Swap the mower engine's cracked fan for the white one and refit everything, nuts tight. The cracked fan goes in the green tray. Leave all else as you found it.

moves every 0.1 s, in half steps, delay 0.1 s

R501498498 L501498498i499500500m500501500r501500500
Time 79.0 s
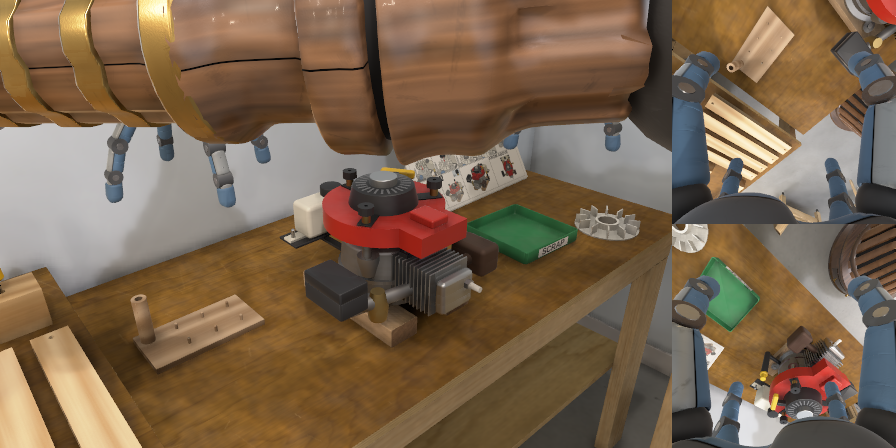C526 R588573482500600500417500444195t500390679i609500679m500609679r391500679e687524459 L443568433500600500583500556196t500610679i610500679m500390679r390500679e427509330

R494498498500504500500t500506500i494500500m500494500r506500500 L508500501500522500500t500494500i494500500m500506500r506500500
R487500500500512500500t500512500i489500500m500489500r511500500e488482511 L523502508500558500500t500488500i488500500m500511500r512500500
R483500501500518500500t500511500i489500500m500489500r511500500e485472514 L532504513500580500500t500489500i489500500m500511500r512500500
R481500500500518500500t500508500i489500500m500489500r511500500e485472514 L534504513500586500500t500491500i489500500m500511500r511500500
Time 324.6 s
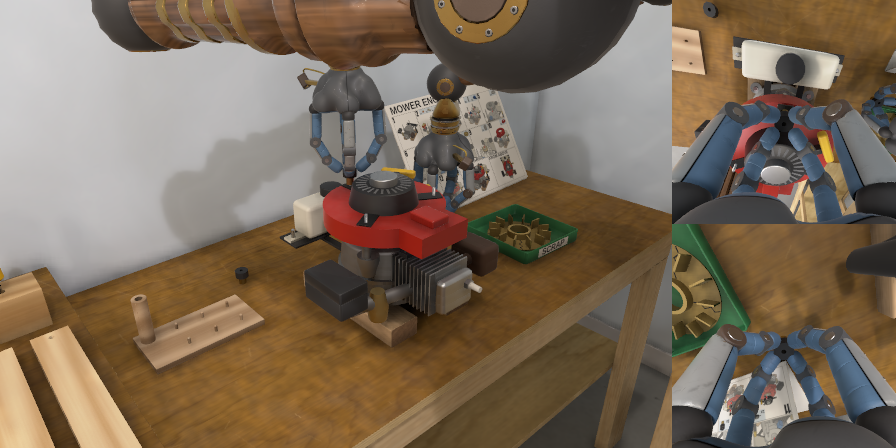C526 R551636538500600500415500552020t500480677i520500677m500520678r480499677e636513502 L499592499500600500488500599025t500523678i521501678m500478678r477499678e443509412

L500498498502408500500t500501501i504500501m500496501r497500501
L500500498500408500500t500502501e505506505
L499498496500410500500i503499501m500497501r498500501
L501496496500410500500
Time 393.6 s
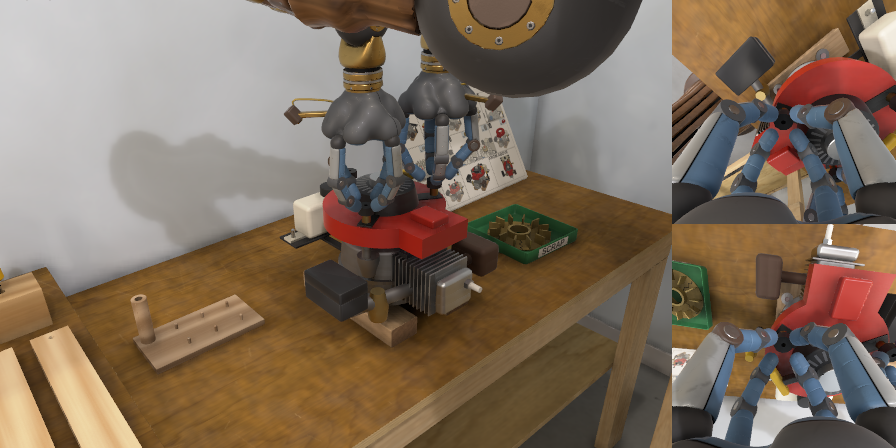C526 R537592484500600500400500493031t500475678i525499678m500526679r475500679e638504503 L505592459500600500425500566031t500525678i525500678m500475678r475500678e432483395

R503496497502412500500t500499500i502501500 L501498496500412500500e505498505
R500498498502412500500 L501500496500412500500t500501500
R500500498500412500500e492494500 L502498498500412500500i501500501r499500501e505496505
R500500498500412500500 L502498500500412500500
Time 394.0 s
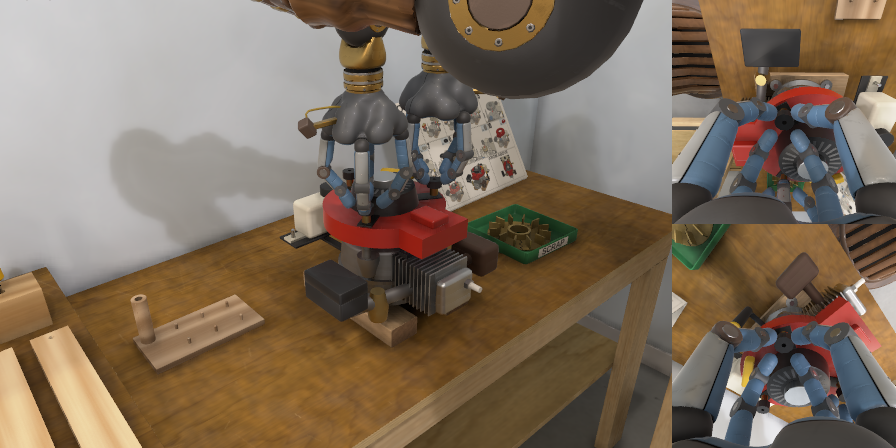C526 R537592484500600500427500432034t500473678i527500678m500527679r473500679e638503503 L505592458500600500400500503034t500527679i526500678m500473678r473500678e432482395

R500498498500412500500 L500498500500414500500e503498505
R500498498500414500500 L500498498500414500500
R500498498502414500500e494494501 L500498498500412500500e505496505
R500498498502412500500 L501498496500412500500
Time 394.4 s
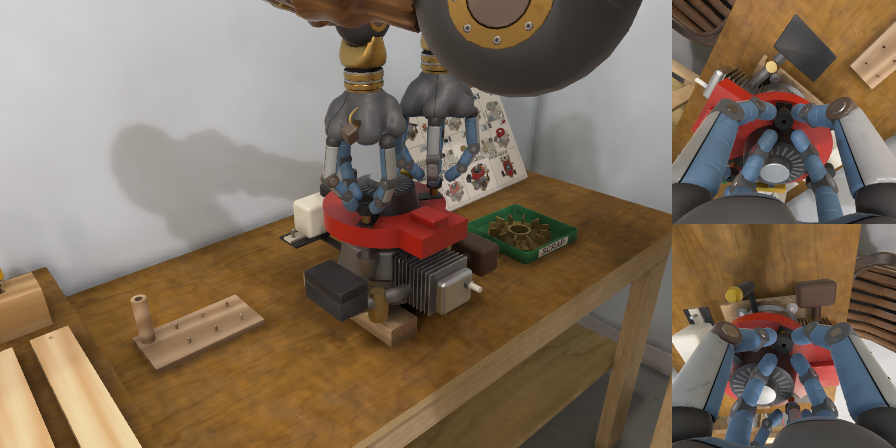C526 R537592484500600500485500401034t500473678i527500678m500527679r473500679e638502503 L505592459500600500420500440034t500527679i527500679m500473678r472500679e433480395

R500496498500412500500e496496501 L500498498500412500500e505498505
R500498498500412500500 L500500498500412500500
R500498498500412500500e496498499 L500498498500414500500e503498505
R502498498500414500500 L501498496500414500500
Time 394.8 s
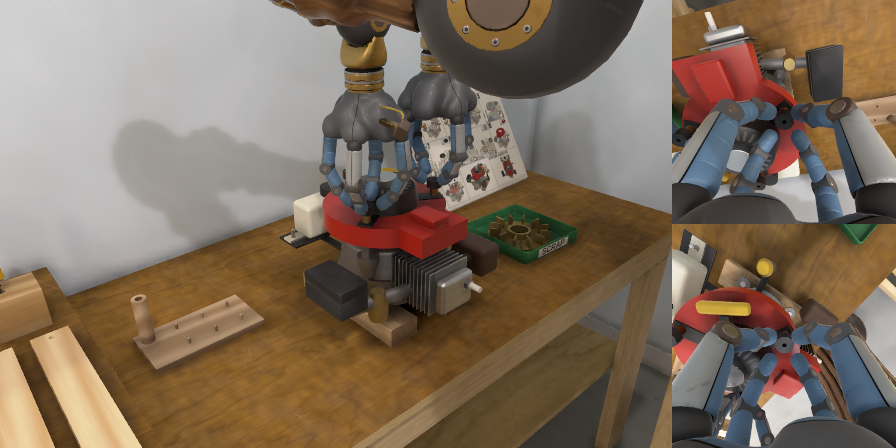C526 R537592484500600500551500414034t500473678i527500678m500527679r473500679e637500503 L505592459500600500476500403034t500527679i527500679m500473678r472500679e434479396

R502498498500414500500e498498500 L500498498500412500500e505496505
R501502496500412500500 L500500498500412500500
R500508498500412500500e496504501 L500508498500412500500e505504507
R500516498500420500500t500502500i498500500m500497500r503500500e496506501 L500516498500420500500t500498501i496500500m500502501r504500500e504506509
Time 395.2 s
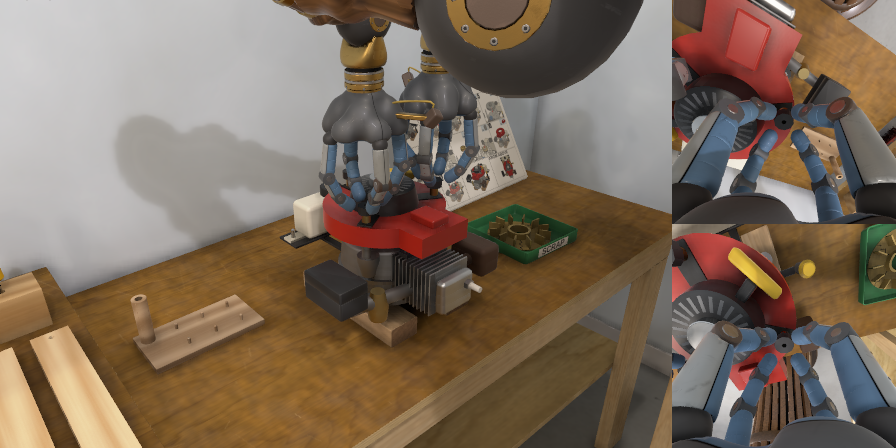C526 R537592484500600500594500465034t500473678i527500678m500527679r473500679e637499503 L505593459500600499542500409034t500527679i527500679m500473678r472500679e434477396

R500512498500452500500t500508500i493500500m500492500r508500500 L500512498500452500500t500492501i491500500m500507501r509500500
R500502498500492502500t500510500i489500500m500489500r511500500 L503502497500492500500t500495500i496500499m500503500r504500499
R500498498500538502500t500505497i491500496m500490495r509500495 L503498497502538500500t500491496i488499494m500512494r513500494
R500498498500572500500t500513492i480500488m500478486r521500487e498506500 L500498498502572500500t500484490i476500486m500523486r524500486e498508500
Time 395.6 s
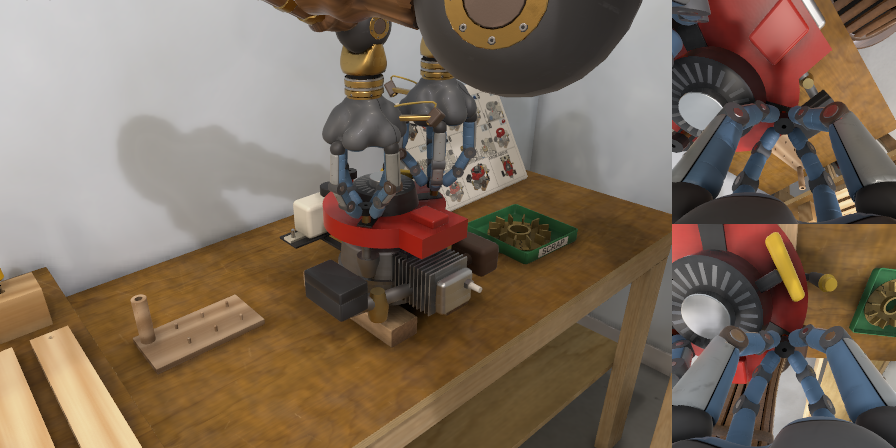C526 R537594484500600500599500488022t500480679i521500679m500521680r479500680e637500503 L505595459500600499562500422024t500522679i522500679m500478679r478500679e435478397

R500498498500586500500t500522484i468500476m499466475r532500476 L500498498500586500500t500481488i471501482m500529482r530500482
R500496498502588500500t500524485i466501476m499465475r534500476 L500496498500588500500t500479487i469501480m500531480r531500479e500508502
R500494498500588500500i467501477 L500496498500588500500t500477486i466501478m500533478r534500477
R500494498500588500500e496504501 L500496498500588500500t500476485i465500476m500534477r536499476e496508499
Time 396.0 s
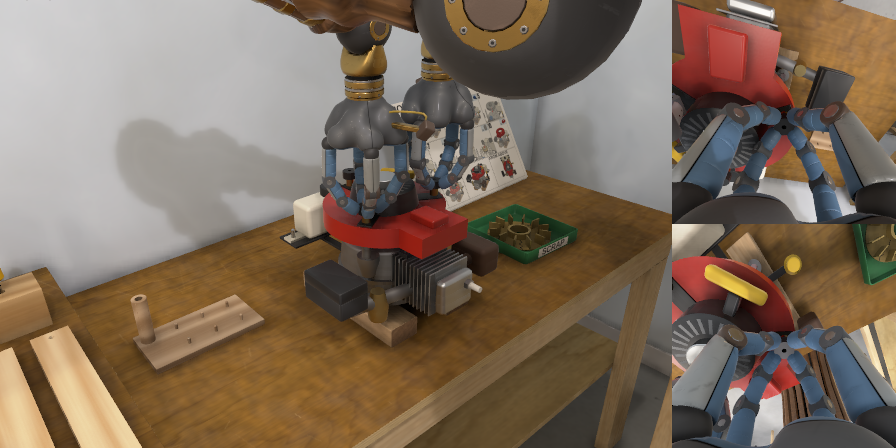C526 R537595484500600500572500431019t500481677i520500677m500519678r481500677e638502503 L505595459500600500502500400020t500519678i519500678m500480677r480500678e434479397

R500494498500588500500 L500496498500588500500
R501494496500588498500e496504501 L500498498500588500500m502533477r536498475e500508502
R500494498500588498500 L500498498500588500500
R500494498500588500500e498506500 L500496498500588502500e501506504
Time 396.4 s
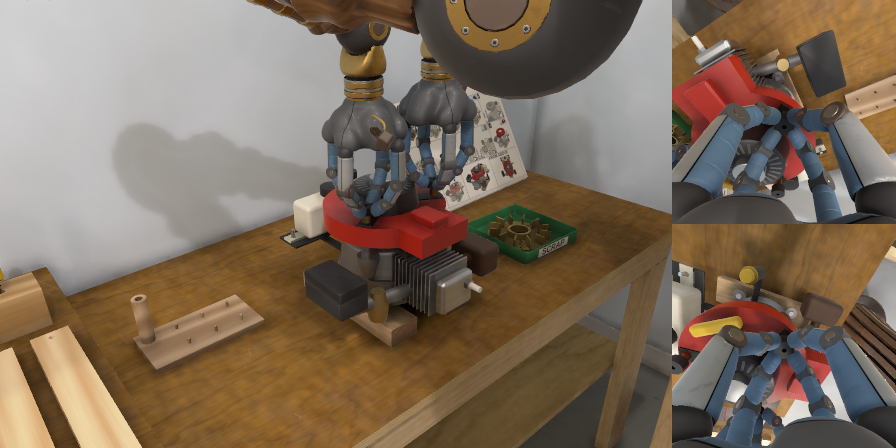C526 R537595484500600500512500401019t500481677i520500677m500519678r481500677e638503503 L505595459500600500439500421019t500519678i519500678m500481677r481500678e433480396

R501494496500588500500 L500496498500588502500
R501494496500588500500 L500496498500588500500e500506502
R501494496500588500500 L500496498500588500500
R501494496500586500500e498506500 L500496498500588500500e500506502
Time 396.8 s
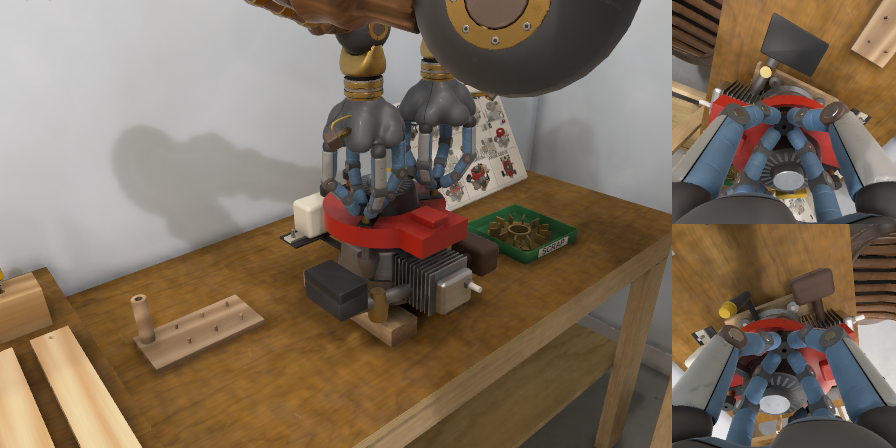C526 R537595484500600500447500415019t500481677i520500677m501519678r481500677e638505503 L505595459500600500403500477019t500519678i519500678m500480678r481500678e433481396

R501494496500586500500 L500496498500588500500
R501494496500588500500 L502496498502588500500e498506500
R501494496500588500500e498510500 L502498498502588500500i465502475m500535476
R501494496500588500500i467502477r533499477 L502498498500588500500
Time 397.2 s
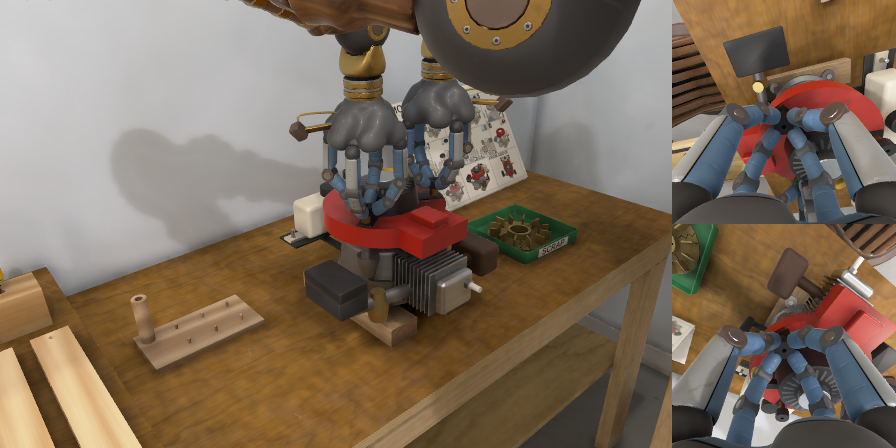C526 R537595484500600500406500467019t500481677i520500677m500519678r481500677e639507503 L505595459500600501410500543019t500519678i519500678m500480678r481500678e432482395

R501494496500588500500e496510501 L502498498498588502500
R501494496500588500500 L500496498500588502500e502508502
R501494496500588500500 L500496498500588500500
R500494498500588500500 L500498498500588500500e498506502
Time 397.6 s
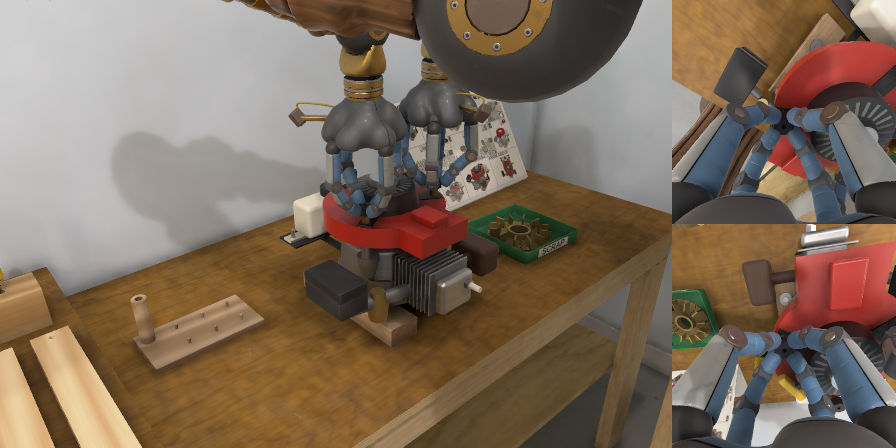C526 R537595484500600500406500534019t500481677i520500677m500520678r481500677e639509503 L505595459500600500457500590019t500519678i519500678m500480678r481500678e432483396

R500494498500588500500 L501496496502588500500e500502500
R500494498500582500500 L501496496502582500500
R500494498500550500500 L500496498500550500500
L500496498500516500500
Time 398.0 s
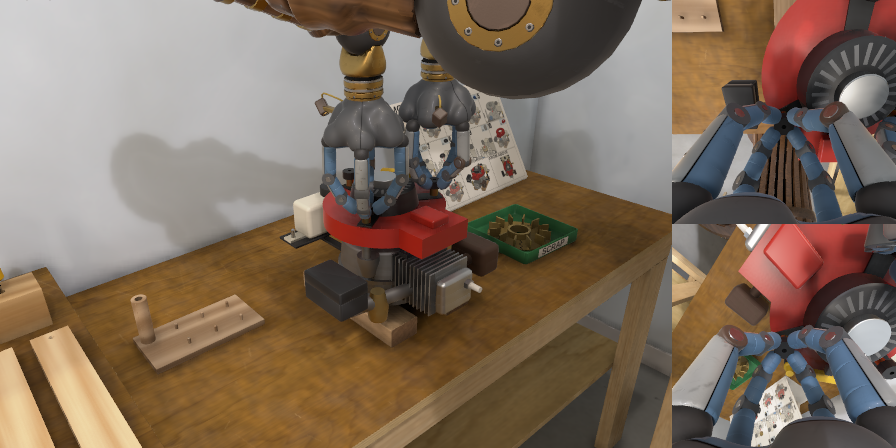C526 R537595484500600500443500582019t500481677i520500677m500519678r481500677e639512502 L505595459500600500518500598019t500519678i519501678m500481678r481500678e432484395

L500496498500502500500
hold
Rt500518490i475501484m499473483r526499484 Lt500482489i472500483m500527483r528499482
Rt500506497i491500495m500490495r509500495 Lt500494497i490500495m500510495r510500495
R500490498500492500500t500499500i501500500m500501500r499500500 L500494498500492500500t500501500i501500500m500499500r499500500e505494505
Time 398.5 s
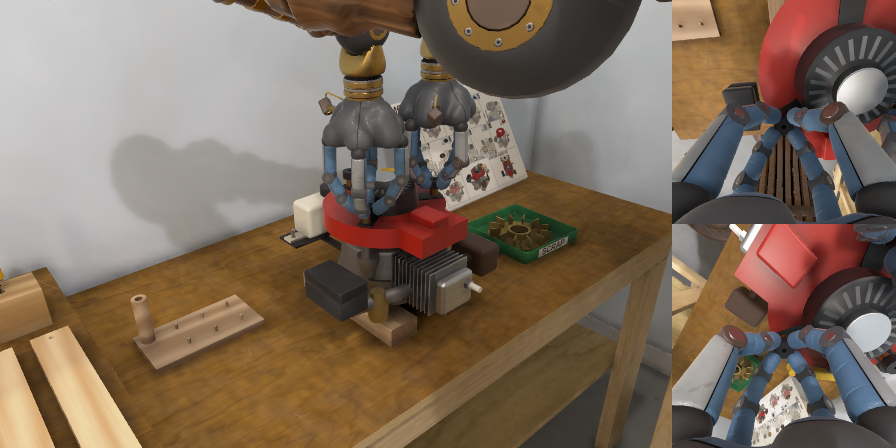C526 R537595484500600500445500584019t500480677i520500677m500520678r481500678e639512502 L505595459500600500520500598020t500519678i519501678m500480678r480500678e432485395

R501484496500460500500i501500500m500501500e498484502 L500486498500460500500t500501500r499500500e502490500
R501478496500428500500t500499499i501500499m500501499r499500499e498478502 L500480498500428500500t500501499i501500499m500499499r499500499e499488496
R500482498500414500500t500498499i502500499m500501499r499500499e496482501 L501484496500414500500t500502499i502500499m500499499r499501499e500490498
R500494498500412500500t500496500i503500500m500504500r496500500e496490501 L503494497500412500500t500504500i505500500m500496500r496500500e505496505
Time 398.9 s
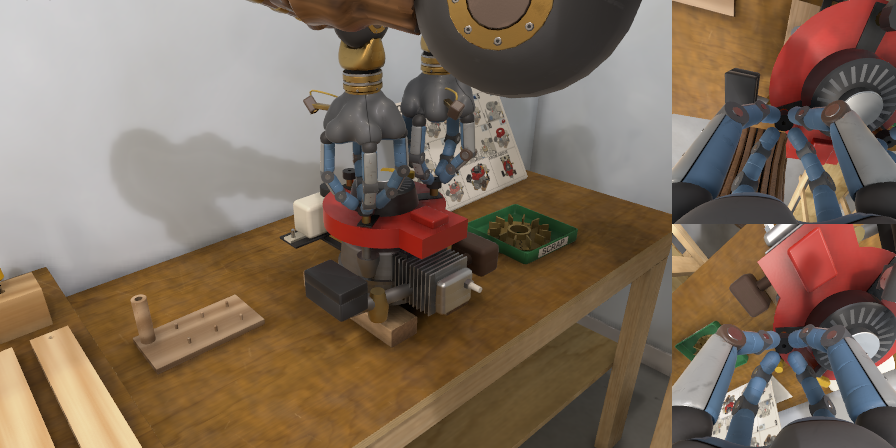C526 R537592484500600500418500557023t500479677i521500677m500521678r479499677e639509502 L505592459500600500483500598023t500521678i521501678m501479678r478499678e432482395

R500500498500412500500t500496501i504500501m500505501r495500501 L502500498500412500500t500505501r495500501
R500500498500412500500t500497501i504500502e496494501 L500500500500412500500i504499501m499496501e502500502
R500498498500414500500t500498501m500503501r497501501 L500498498500412500500
R500498498500414500500e496494501 L501496496500412500500e505496505
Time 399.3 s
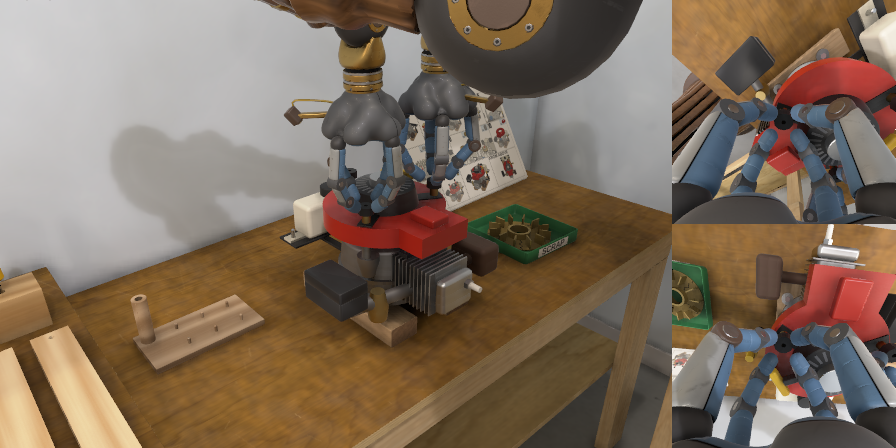C526 R537592484500600500400500493032t500474678i526500678m500526678r474499678e639507503 L505592459500600500424500565033t500526679i526500678m500474678r474500679e432481395

R501498496500412500500t500499501 L501498496500414500500t500501500
R500498498500412500500e496494501 L500498498500414500500r499500500e505496505
R500500498500412500500 L500500498500412500500
R500498498500412500500e496494501 L500498498500412500500e505496505
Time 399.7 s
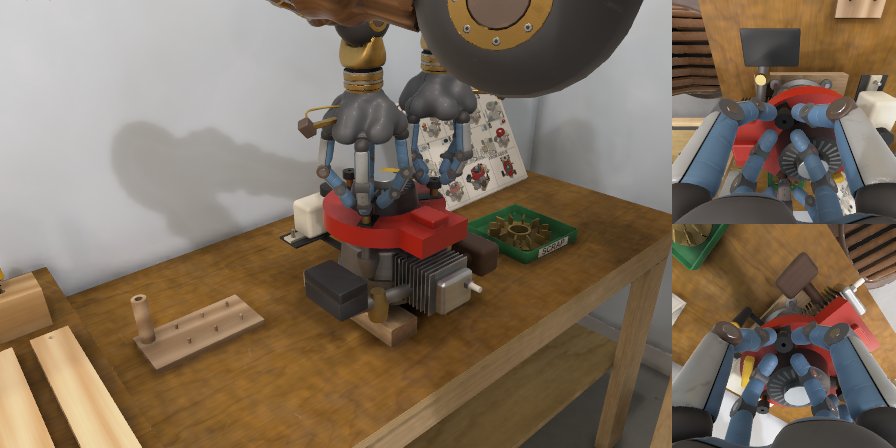C526 R537592484500600500427500432034t500473679i527500679m500527679r473500678e638505503 L505592459500600500400500504034t500527679i526500679m500473679r473500679e433479395

R500498498500412500500 L500498498500412500500
R502498498502414500500e496494501 L500498498500412500500e505496505
R503498497502414500500 L500500498500412500500
R501498496500412500500e496494501 L500498498500412500500e505496505
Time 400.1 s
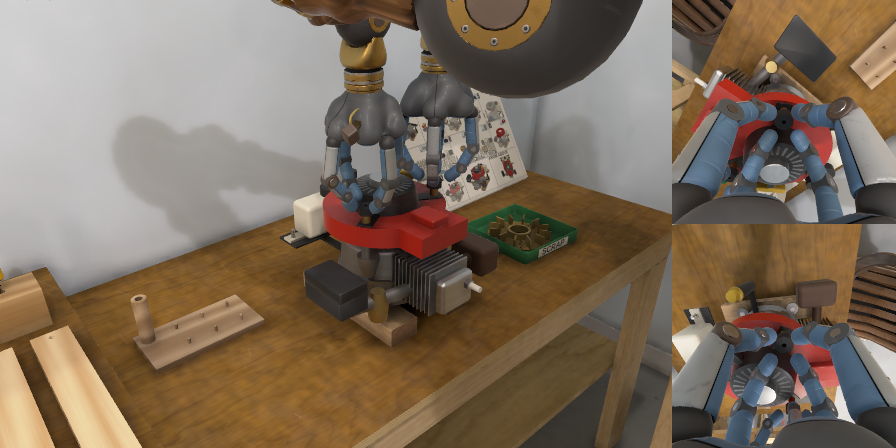C526 R537592484500600500485500401034t500473679i527500679m500527679r473500678e638503503 L505592459500600500420500440035t500527679i526500679m500473679r473500679e434477396

R500498498500412500500 L502498498500414500500
R500498498500412500500e496496499 L500498498500414500500e505494505
R500498498500412500500 L500498498500412500500
R500498498500414500500e496496499 L500498498500412500500e505494505
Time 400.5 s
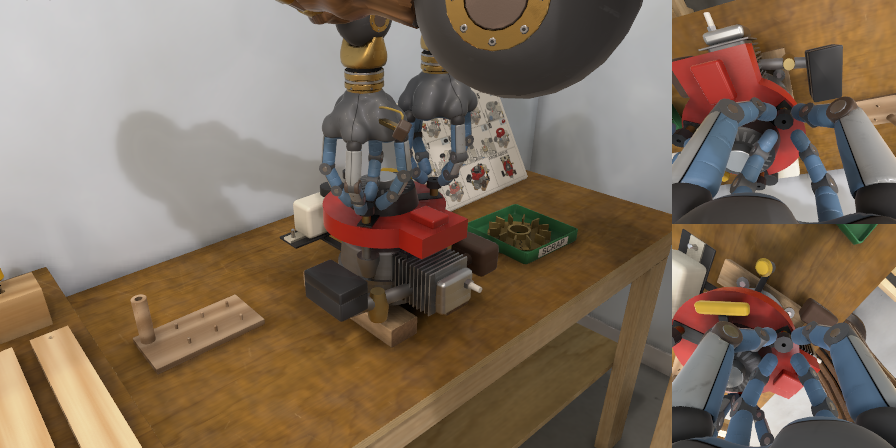C526 R537592484500600500551500414034t500473679i527500679m500527679r473500678e638502503 L505592459499600500475500403035t500527679i526500679m500473679r473500679e435475397

R500498498500414500500 L501500496500412500500
R500500498500412500500e498498500 L500500498500414500500e505496505
R500510498500412502500 L502508498500414498500
R500516498500420502500t500503500i498500500m500497500r502500500e496508501 L502516498500418500500t500498500i498500500m500502500r503500500e504506509
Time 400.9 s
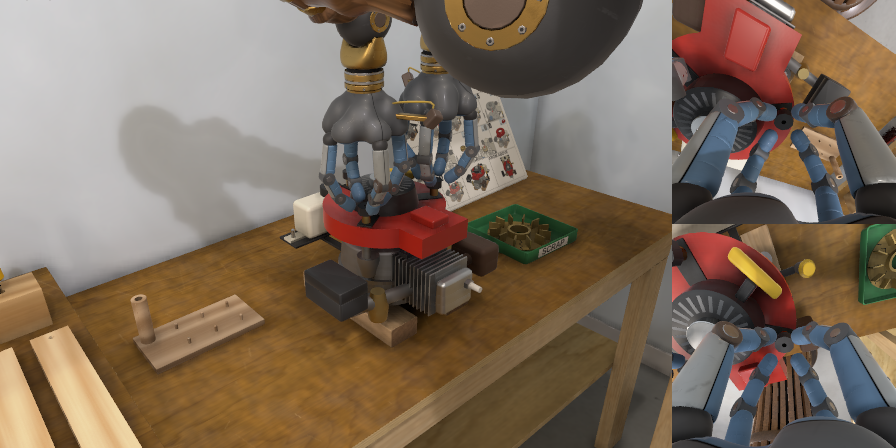C526 R537592484500600500594500465034t500473679i527500679m500527679r473500678e637501503 L505593459499600500541500409035t500527679i526500679m500473679r473500679e436474397

R502512498500452500500t500509500i492500500m500492500r507500500 L501514496500450500500t500492500i492500500m500508500r509500500e503504507
R502502498500492500500t500505500i497500500m500497500r503500500 L500502498502492500500t500493500i494500500m500506500r506500499
R500498498500538500500t500508496i489500495m500489495r511500495 L500498498502538500500t500493497i490499496m500510495r511500495
R500498498500572500500t500515490i477500486m500477486r522500487 L500498498500574500500t500486492i479500487m500522487r522500487e498512502
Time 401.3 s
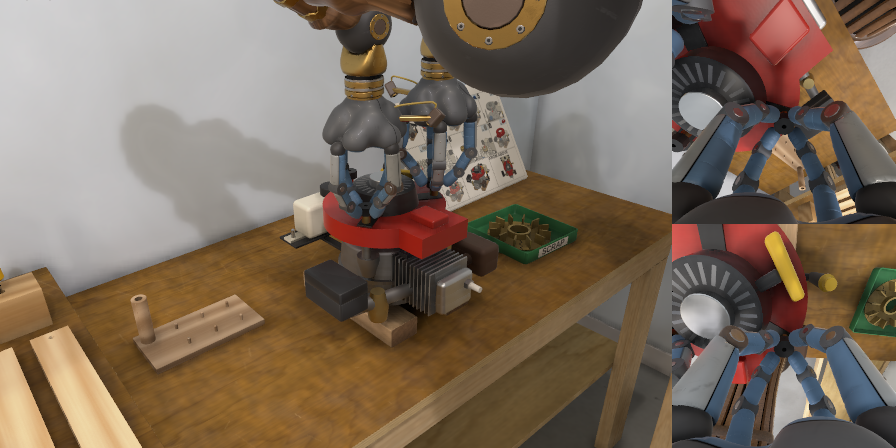C526 R537594484500600499599500488024t500478679i523500679m500522679r478500678e637501503 L505595459500600500562500422024t500522679i521500679m499478679r478500679e437474398

R500498498502586500500t500523485i466500477m500466477r533500478 L500498498500586500500t500482488i472501482m501528482r528500482
R500496498502588500500t500523484i466500476m500466476r532499477e496506499 L500496498500588500500t500480488i470501480m501530481r530499480e494514499
R500496498500588500500t500523485i467501477r532499478 L501496496500588500500t500478486i468501478m501532478r533499477e498510502
R500496498500588500500m499467477 L500496498500588500500t500477485i466501476m501533477r534499476
